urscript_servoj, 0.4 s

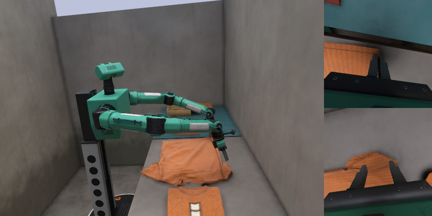R joints 93 29 -108 63 89 -61 36, 815 -253 132, 31 0 -95, 0 -100 0, 53. L joints 81 26 -101 48 -86 73 -67, 777 294 27, 1 0 -100, 100 1 1, 4. Torso joints 645. Base. Camera 615 -1558 840, -12 95 -28, 99 10 -8
servoj([1.6194, 0.5091, -1.8808, 1.0965, 1.5491, -1.0706, 0.6348]) # right
rq_move(133) # right
servoj([1.4136, 0.4528, -1.7656, 0.8327, -1.5062, 1.2691, -1.1780]) # left
rq_move(247) # left
set_torso([0.645])
set_base([0.000, 0.000, 0.0000])

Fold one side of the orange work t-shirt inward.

servoj([1.6095, 0.5250, -1.8600, 1.0990, 1.5521, -1.0513, 0.5460]) # right
servoj([1.4254, 0.4598, -1.7638, 0.8471, -1.5066, 1.2792, -1.1714]) # left
rq_move(255) # left
set_torso([0.638])
set_base([0.000, 0.000, -0.0001])
